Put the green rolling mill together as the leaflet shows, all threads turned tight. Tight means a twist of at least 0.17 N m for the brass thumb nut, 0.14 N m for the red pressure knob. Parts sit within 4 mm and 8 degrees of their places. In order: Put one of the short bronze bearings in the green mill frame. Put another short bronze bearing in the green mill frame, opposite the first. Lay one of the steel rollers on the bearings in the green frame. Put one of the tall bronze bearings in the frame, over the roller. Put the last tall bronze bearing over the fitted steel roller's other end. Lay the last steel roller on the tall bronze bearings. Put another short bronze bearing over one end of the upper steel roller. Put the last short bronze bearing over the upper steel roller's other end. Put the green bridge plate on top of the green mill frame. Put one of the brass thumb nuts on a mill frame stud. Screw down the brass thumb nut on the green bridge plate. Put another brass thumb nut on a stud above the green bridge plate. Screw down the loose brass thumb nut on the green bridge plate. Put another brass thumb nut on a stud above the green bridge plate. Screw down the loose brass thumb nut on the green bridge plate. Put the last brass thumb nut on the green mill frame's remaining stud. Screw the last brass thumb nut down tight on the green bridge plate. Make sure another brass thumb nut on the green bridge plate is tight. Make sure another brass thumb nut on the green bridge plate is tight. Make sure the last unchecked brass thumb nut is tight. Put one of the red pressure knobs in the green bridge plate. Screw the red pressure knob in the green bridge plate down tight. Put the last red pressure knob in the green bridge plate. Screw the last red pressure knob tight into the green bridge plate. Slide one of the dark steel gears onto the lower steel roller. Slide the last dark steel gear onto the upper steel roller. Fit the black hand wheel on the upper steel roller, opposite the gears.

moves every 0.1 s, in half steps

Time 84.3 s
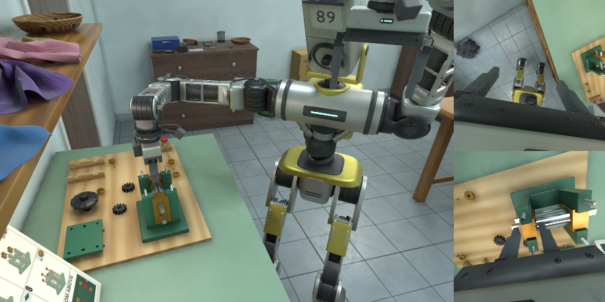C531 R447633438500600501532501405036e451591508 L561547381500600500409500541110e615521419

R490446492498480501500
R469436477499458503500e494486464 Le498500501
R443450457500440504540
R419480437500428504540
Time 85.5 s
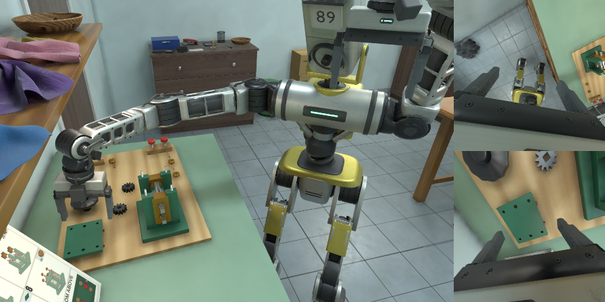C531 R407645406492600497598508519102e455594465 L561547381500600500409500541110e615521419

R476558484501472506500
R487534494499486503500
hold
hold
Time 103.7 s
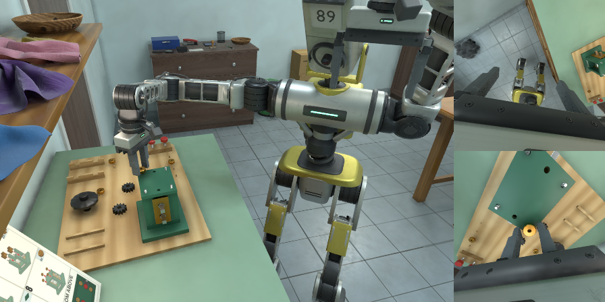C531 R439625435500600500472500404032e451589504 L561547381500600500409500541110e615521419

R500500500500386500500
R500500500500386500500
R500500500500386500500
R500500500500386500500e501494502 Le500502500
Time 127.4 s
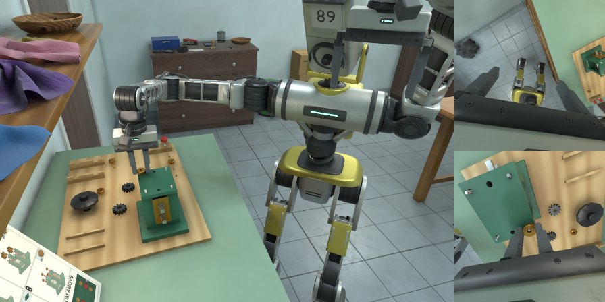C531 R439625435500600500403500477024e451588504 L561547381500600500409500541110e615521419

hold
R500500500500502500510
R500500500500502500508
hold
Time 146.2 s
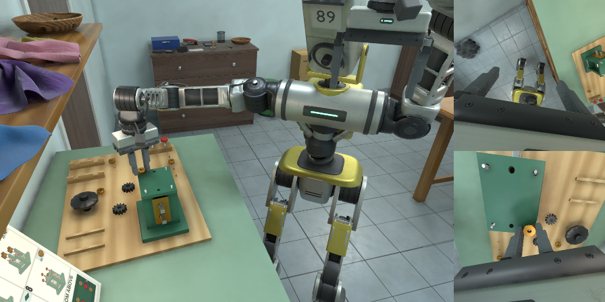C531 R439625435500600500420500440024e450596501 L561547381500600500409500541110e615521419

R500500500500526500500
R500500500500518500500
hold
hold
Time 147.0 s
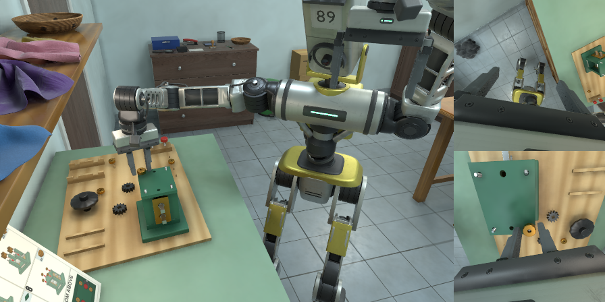C531 R439625435500600500412500452032e450597501 L561547381500600500409500541110e615521419

R498498501500498500500
R493484504500486500500
R482472509500468500500
R460490519500438500500e500484512
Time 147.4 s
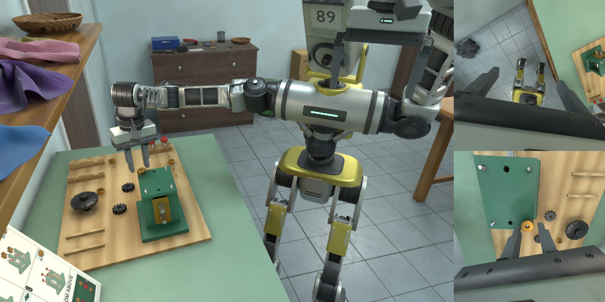C531 R438623436500600500417500445032e450596501 L561547381500600500409500541110e615521419

R437516531500412500509e502484527
R427532538500402500500
R429540536500398500500
R430544535500394500500
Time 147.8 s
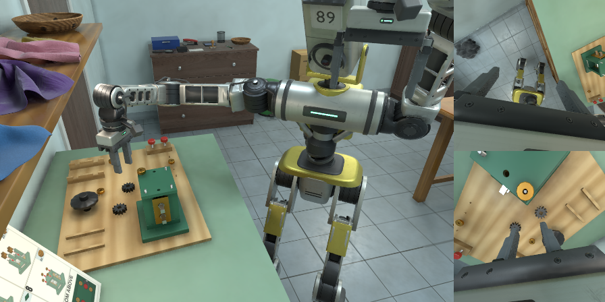C531 R423628443501600500477500403041e451594506 L561547381500600500409500541110e615522419

R432546534500394500500
R434546533500396500500
R434546533499398503500
R435548532498400501500
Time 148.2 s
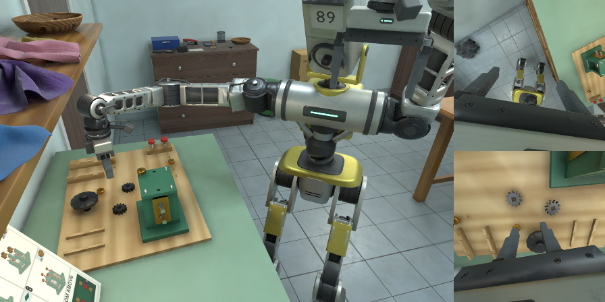C531 R408638451500600500554500416041e451595507 L561547381500600500409500541110e615522419

R440550532500402500500
R448550527501412502500
R465546516499436503500
R484538508498464501500
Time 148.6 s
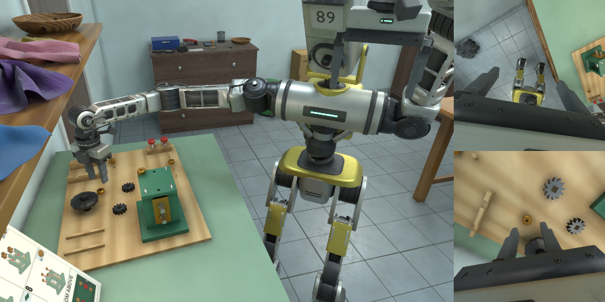C531 R397649457500600500593500463041e451598504 L561547381500600500409500541110e615522419

R494520501500484500500
hold
hold
hold
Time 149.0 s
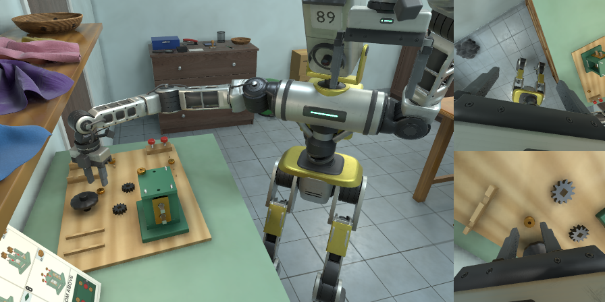C531 R396652457500600500595500470041e451598503 L561547381500600500409500541110e615522419

R500516500
R502534499500502500500
R503540501
R501534502
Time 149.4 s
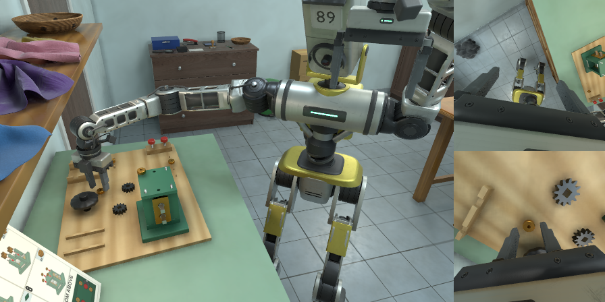C531 R396658457500600500595500469041e451600503 L561547381500600500409500541110e615522419

R500520500
R500508500498500501460
hold
hold
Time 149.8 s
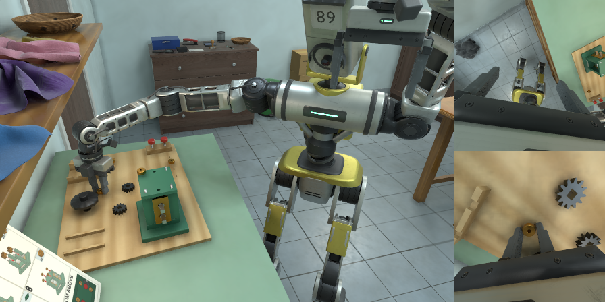C531 R396660457500600500595500469024e451600504 L561547381500600500409500541110e615522419

hold
R500496500500498500500
R502476499500488500500
R508454493500470500500
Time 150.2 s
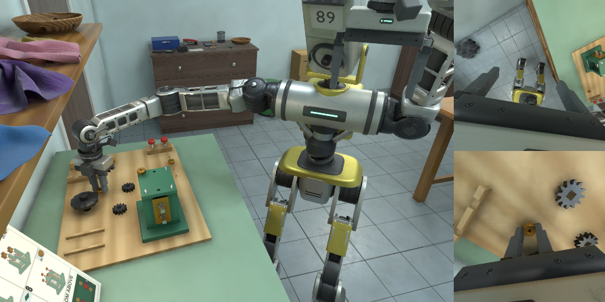C531 R396659457500600500596500471024e451600504 L561547381500600500409500541110e615522419

R523436479500440500500
R540428466502412499500
R551430457502400499500
R557436451500400500500
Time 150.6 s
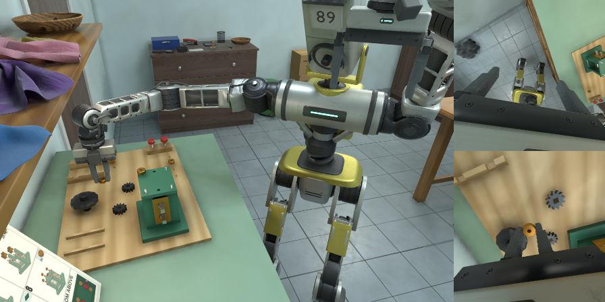C531 R404643450500600500595500533024e451597505 L561547381500600500409500541110e615522419

R561442446500400500500
R563446445502398499500
R562448444501398497500
R563450443499398498500e495490465
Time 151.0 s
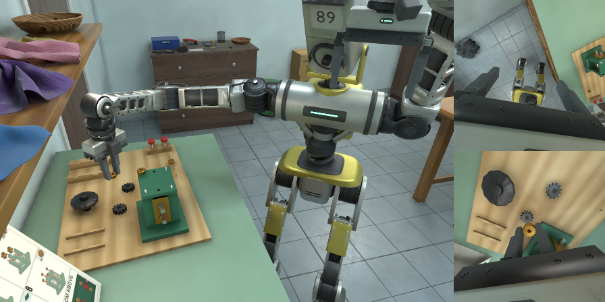C531 R418631438500600500544500590024e450596500 L561547381500600500409500541110e615522419

R566452443500398500500e497492460
R566454443500398500500e496488455
R567458441502398499500e498478454
R569462440502400499500e498466454
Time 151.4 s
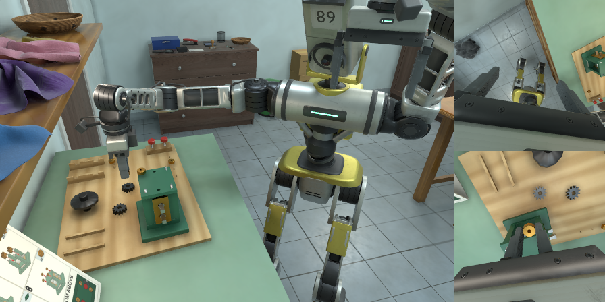C531 R431622427499600500477500597024e450593490 L561547381500600500409500541110e615521419

R570474441499402498500e503464458 Le503496501
R564490444499408498500e505468462
R543514462500430500500e503484477
R520528483500456500500e500506493
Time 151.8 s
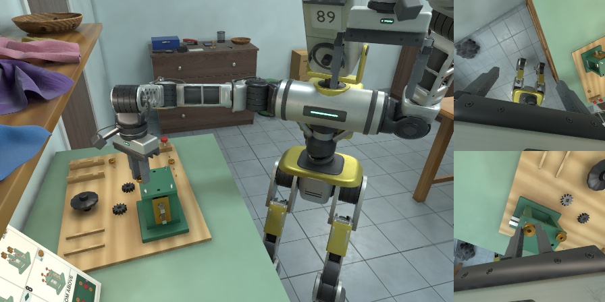C531 R446618414499600500416499554024e450586482 L561547381500600500409500541110e615521419

R507524496499480498500e500506500
Re499502503
hold
hold
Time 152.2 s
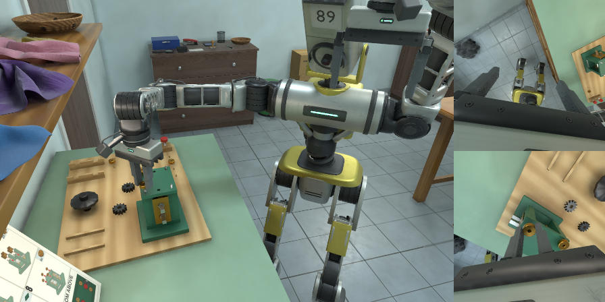C531 R447621414500600500411500546024e450587483 L561547381500600500409500541110e615521419

hold
R498502501
R499502503
R499504503
R500506500
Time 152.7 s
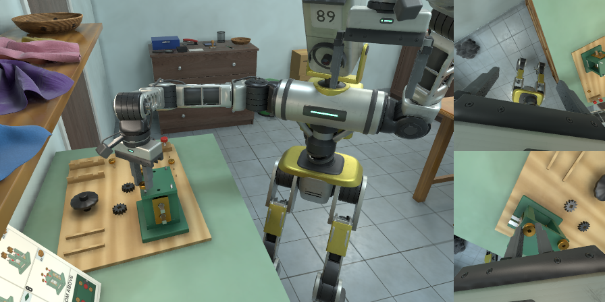C531 R446622414500600500411500546024e450588483 L561547381500600500409500541110e615521419

R500508500
R500508500
R500508500
R500508500
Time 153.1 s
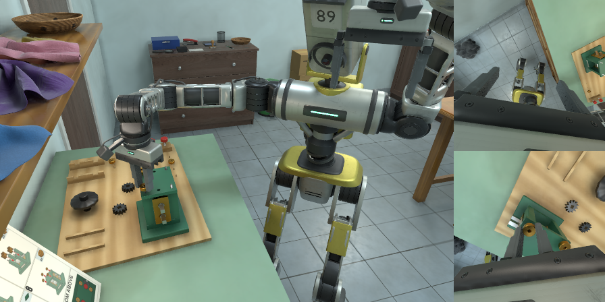C531 R447624414500600499411500546024e450588483 L561547381500600500409500541110e615521419

R498506501
R498502501
R498500501501500502500
hold
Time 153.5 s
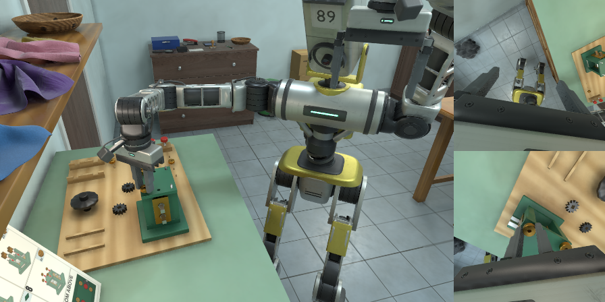C531 R447624414500600500411500546024e450588483 L561547381500600500409500541110e615521419

R498500501501508502500
R498500501501550502500
R498500501500594500500
R497500499500612500500
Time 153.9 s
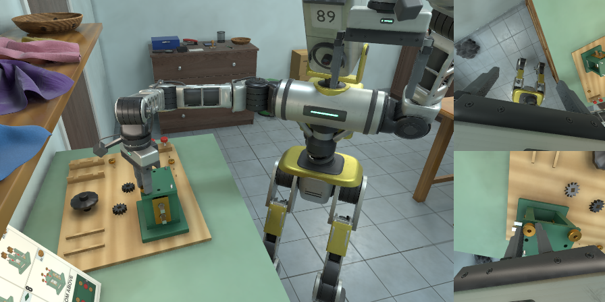C531 R447624414500600500442500582024e450589483 L561547381500600500409500541110e615521419

R497500499501616502500
R497500499501618502500
R497500499501618502500
R497500499499618503500e501494502
